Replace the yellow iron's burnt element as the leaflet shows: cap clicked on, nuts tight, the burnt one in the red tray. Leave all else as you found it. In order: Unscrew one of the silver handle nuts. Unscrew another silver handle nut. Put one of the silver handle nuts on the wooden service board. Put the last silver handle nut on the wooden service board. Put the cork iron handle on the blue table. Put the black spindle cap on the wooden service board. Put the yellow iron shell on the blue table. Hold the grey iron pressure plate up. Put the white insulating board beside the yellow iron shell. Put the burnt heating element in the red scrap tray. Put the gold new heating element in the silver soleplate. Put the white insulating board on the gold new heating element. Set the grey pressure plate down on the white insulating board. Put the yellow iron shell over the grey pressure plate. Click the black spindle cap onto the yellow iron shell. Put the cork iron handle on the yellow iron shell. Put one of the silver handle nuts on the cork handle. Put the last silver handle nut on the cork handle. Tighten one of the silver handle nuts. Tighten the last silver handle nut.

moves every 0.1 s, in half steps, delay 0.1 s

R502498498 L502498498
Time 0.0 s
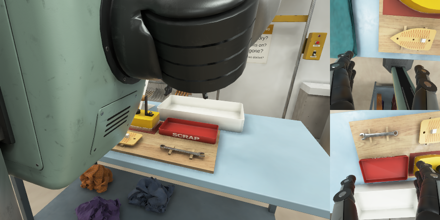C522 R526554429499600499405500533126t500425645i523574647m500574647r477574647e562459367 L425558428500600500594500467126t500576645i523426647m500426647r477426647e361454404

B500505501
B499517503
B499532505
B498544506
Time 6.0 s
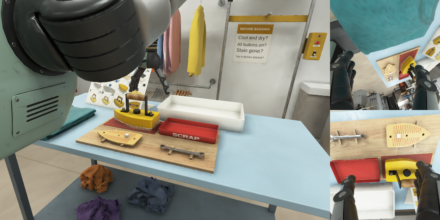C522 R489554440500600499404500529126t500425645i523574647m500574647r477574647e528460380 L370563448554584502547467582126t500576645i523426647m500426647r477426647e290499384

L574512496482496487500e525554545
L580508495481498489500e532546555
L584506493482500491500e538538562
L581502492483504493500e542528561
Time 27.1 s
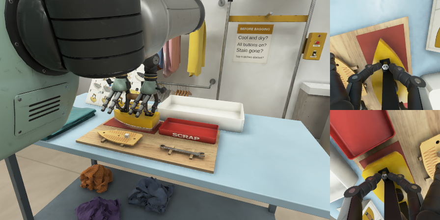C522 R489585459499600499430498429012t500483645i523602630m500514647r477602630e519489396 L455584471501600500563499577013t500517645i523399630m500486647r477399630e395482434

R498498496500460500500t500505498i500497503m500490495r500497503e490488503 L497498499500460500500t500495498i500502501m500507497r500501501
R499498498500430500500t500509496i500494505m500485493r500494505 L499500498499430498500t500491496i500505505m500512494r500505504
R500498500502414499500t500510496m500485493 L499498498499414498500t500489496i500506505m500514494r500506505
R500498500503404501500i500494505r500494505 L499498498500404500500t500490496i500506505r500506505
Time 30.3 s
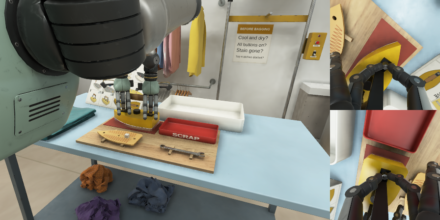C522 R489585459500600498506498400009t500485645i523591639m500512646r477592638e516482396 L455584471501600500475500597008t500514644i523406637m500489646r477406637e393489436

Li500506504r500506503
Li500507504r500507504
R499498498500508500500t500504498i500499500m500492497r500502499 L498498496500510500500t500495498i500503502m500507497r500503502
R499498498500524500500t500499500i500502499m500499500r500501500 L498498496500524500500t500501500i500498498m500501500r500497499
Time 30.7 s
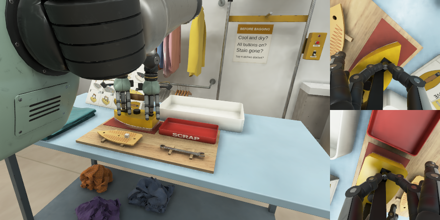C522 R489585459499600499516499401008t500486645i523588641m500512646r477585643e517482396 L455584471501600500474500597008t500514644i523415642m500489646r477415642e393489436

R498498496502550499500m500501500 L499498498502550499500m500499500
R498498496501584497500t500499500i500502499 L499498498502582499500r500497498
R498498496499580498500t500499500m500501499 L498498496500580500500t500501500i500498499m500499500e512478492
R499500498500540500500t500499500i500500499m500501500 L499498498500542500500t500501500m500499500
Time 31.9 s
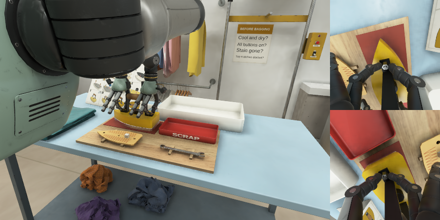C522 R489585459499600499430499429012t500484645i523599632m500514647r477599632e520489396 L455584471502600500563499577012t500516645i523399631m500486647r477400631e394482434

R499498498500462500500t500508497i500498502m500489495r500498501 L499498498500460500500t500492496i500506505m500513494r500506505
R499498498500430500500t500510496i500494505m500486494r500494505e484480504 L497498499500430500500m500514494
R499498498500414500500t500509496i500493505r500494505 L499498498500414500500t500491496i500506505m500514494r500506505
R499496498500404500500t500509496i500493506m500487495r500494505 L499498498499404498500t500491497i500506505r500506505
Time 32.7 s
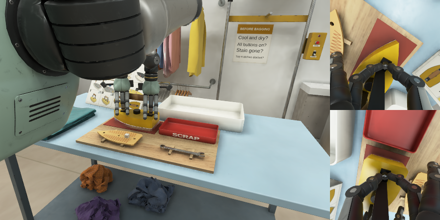C522 R489585459499600498511499401008t500486645i523590639m500512646r477592638e517482396 L455584471502600500480500598008t500514644i523410639m500488646r477410639e392489436

R498498496500500500500i500493504
Li500502501
Li500502501r500503502
R499498498500508500500t500505498i500499500m500493497r500503498 L498498496500508500500t500496498i500501500m500507497r500501501
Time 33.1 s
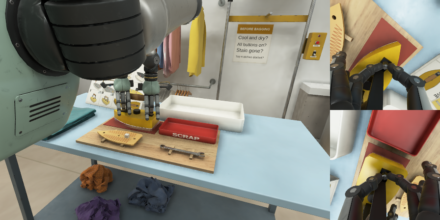C522 R489585459499600499516499401008t500486645i523583643m500512646r477584643e517482396 L455584471502600500475500597008t500514645i523414642m500488646r477414641e392490436

R499496498500522500500t500501500i500503499m500500501r500501500 L496498497500524500500t500501500i500499500m500501500r500499499e513490495
R498496496500550500500t500499500m500501500 L496498497501550502500i500499499m500499500
R498498496502584499500t500499500 L498498496503584501500
R501500497500580500500t500499499m500501499 L499498498500578500500t500501500m500499500
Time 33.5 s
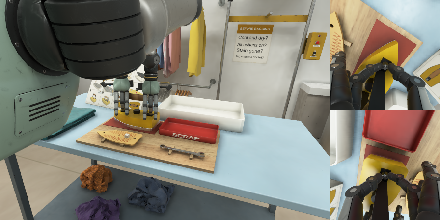C522 R489585459499600499497499400011t500485645i523584643m500513647r477584643e517483396 L455584471501600500494500600011t500516645i523412641m500487646r477415642e393487436

R501500497500540500500t500499500i500501499m500501500r500501499 L499498498500540500500t500501500i500496497m500499500
Rt500497500i500503498m500503500r500504498 Lt500502500i500494496m500498500
Rt500497500m500503500r500503498
R498498496500500500500r500501500
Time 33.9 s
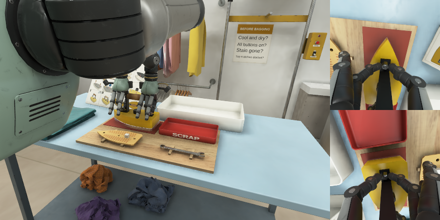C522 R489585459499600499462499408014t500483645i523585642m500515647r477585642e519486396 L455584471501600500530500595014t500517645i523417644m500486646r477414641e394485435

Rt500499500i500508495m500501500r500508495 Li500494496m500499500r500494496
R499498498i500509493r500511492 Li500487491m500499500r500489493
R499498498500524500500t500504500i500514489m500496500r500515488 L498498496500526500500t500496500i500481486m500503500r500485489
R498498496499570498500t500505500m500495500 L498498496500570500500t500495500m500504500
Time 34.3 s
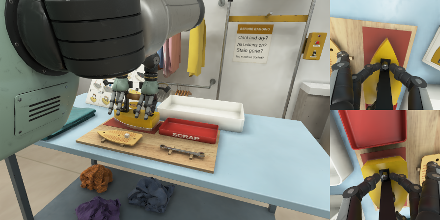C522 R489585459499600499461499408018t500481645i523593637m500517647r477592638e519486396 L455584471501600500530499595016t500518645i523414642m500484646r477409638e394485435

R498498496499580498500m500495500 L498498496500580500500m500504500r500494495
R499498498500552500500t500499500m500495500 L499498498502552499500t500501500m500502500
R501498497500508500500t500502499m500497499e493500504 L499498498502508499500t500496498i500499499m500505498r500498498
R499498498500462500500t500505498i500503498m500492497r500498502e490490503 L497498499500462500500t500493497i500503502m500510496r500502501
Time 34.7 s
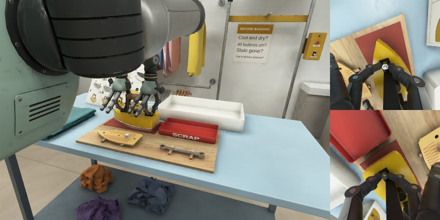C522 R489585459499600499425498434012t500484645i523599633m500513647r477602629e520490396 L455584471502600500569499573012t500516645i523398630m500486647r477399631e395482434

R499498498500430500500t500509497i500499501m500487494r500494505 L499498498500430500500t500492497i500507506m500512495r500506505
R499498498500414500500t500509497i500495504 L499498498500414500500t500492497m500512495r500506505
R499498498501402502500t500509497i500493505m500486494r500494505 L499498498499402498500t500491496i500506505m500513494r500506505
R499498498501396502500i500493505r500494505e485474501 L499498498497396499500t500492497i500506505r500506505
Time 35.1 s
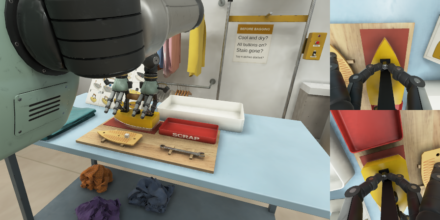C522 R489585459499600498460498408009t500485644i523598633m500512646r477598633e518486396 L455584471501600500531499595009t500515645i523402634m500488646r477403634e393485435

R499496498500414500500i500493505r500493505 L499498498498414501500t500491497i500507505r500507505
R499498498500460500500i500493504r500493505 L498498496500458500500r500507504
Ri500493504r500493504 Lr500504503
Rt500506497i500495503m500489495r500493504 Lm500513495r500504502
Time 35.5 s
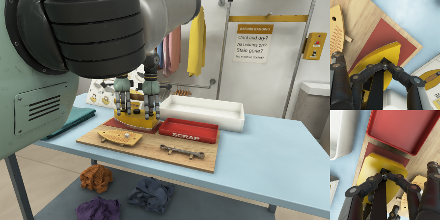C522 R489585459499600498516498401008t500486644i523590639m500512646r477591638e516482396 L455584471501600500475500597009t500514645i523411640m500488646r477411640e392490436

R499498498502500499500t500504498i500494503m500493497r500494504 Lr500505503
Rt500503499i500496502m500494498r500495503 Lr500502501
Ri500499500r500498501 Lr500503501
R498498496500508500500t500501500m500497499r500500499 L499498498500508500500t500495498i500499499m500507497r500501500
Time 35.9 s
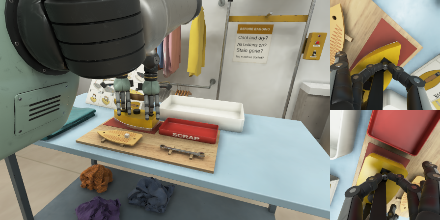C522 R489585459499600499516499401009t500486644i523582643m500513647r477584642e516482396 L455584471502600500475500597008t500514645i523413642m500488646r477415642e392490436

R498498496500524500500t500501500i500502499m500499500r500502498 L499498498500524500500t500499500i500499500m500499500r500499500
R499498498500550500500t500500499m500500499 L498498496500550500500t500501500r500498499e512484494
R501498497500584500500t500499500i500501500m500501500 L498498496503584501500
R501498497500580500500r500501500 L498498496503580501500t500502500m500499500
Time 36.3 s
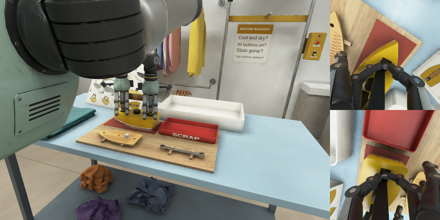C522 R489585459499600499497499400011t500485645i523584642m500513647r477584642e517483396 L455584471502600500494500600011t500515645i523414642m500487646r477414642e393488436

R500498496500542500500t500498500m500501500 L498498496500542500500r500498499
Rt500497500m500502500 Lt500502500i500501501m500498500
Lt500502499i500501501
Li500500501
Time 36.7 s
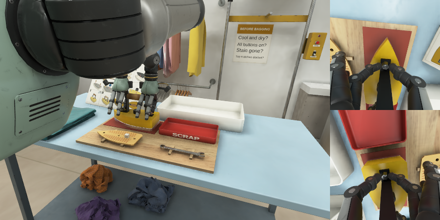C522 R489585459499600499461499408014t500483645i523584642m500515647r477586641e519486396 L455584471501600500530500595014t500517645i523413641m500486646r477413641e394485435

R499498498500524500500t500504500i500518487m500495500r500517488 L499498498500524500500t500496500i500484488m500503500r500485488
R499498498500568500500 L499498498502568499500m500504500
R498500496499580498500m500494500 L499498498502580499500m500504500
R499500498499552498500t500501500m500497499 L498498496501552502500t500499500m500501500
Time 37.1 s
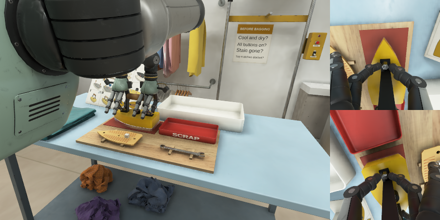C522 R489585459499600499441498419013t500483645i523596635m500514647r477597634e519488396 L455584471502600500551499586013t500517645i523404635m500486647r477404634e394483435

R499500498500506500500t500503498i500500499m500492496r500501499 L498498496500506500500t500497498i500499499m500506497r500499500
R499498498500462500500t500507497i500494504m500487494r500497503e490490503 L499498498500462500500t500493497i500504503m500511495r500503503
R499496498500430500500t500509496i500494505m500485493r500493506 L499498498500430500500t500491496i500506505m500514494r500506505
R499496498500414500500i500494505 L499498498500414500500i500506505r500506505
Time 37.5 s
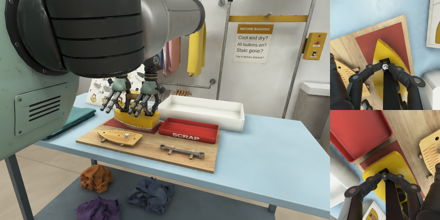C522 R489585459499600498433498425010t500485644i523599631m500512647r477601631e519489396 L455584471501600500560499580010t500516645i523399631m500488646r477398630e394483434

R499496498501404502500i500493505r500494505 L499498498499404498500t500491497i500506505r500506505
R499496498501396502500i500493505r500493505 L499498498499396498500i500506505r500506505
R499496498503416501500i500493504r500494504e487476500 L499498498500416500500i500507505r500507505
R499496498502458499500i500493504 L499498498500458500500i500507504r500507505
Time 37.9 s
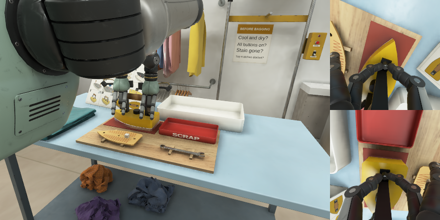C522 R489585459499600498498498400009t500485644i523592637m500512646r477594637e517484396 L455584471502600500493500600008t500515644i523406636m500488646r477405636e392488436

R499496498i500493504r500496503 Li500504502r500504503
Ri500494503m500486494r500495503 Li500504502r500504502
Ri500494503 Li500506503r500502501
R499496498500508500500t500504499i500499501m500493498r500499500 L498498496500508500500t500496499i500503502m500507498r500500499
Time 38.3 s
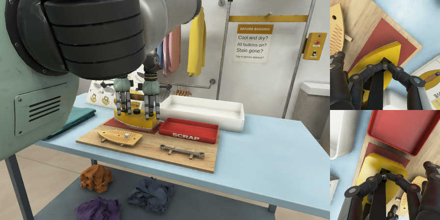C522 R489585459500600499517499401009t500485644i523584642m500512646r477588641e516482396 L455584471502600500475500597008t500514645i523413640m500488646r477412640e392490436

R499496498500524500500t500501500i500503498m500499500r500504498 L496498497500524500500t500501500i500498499m500501500r500497499e507490496
R499498498500552500500t500499500i500504498m500501500 L496498497500552500500m500499500r500498499
R498498496500582500500 L498498496501582502500t500501500r500500501
R498498496500580500500t500498500m500500499 L499498498501580502500t500501500m500499500r500500501
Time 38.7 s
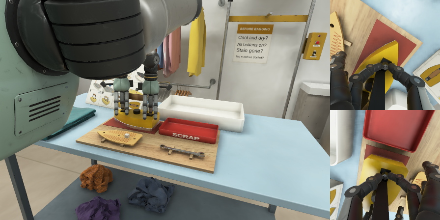C522 R489585459500600499497499400011t500485644i523584641m500513647r477589640e517483396 L455584471502600500494500600011t500516645i523414641m500487646r477411640e392487436

R501500497500542500500t500498500m500501500 L501498497500542500500t500501500m500499500
R499500498500510500500t500498499m500501499 Lt500502499m500498499
Lr500499499
Rm500501499 L497498499502500499500
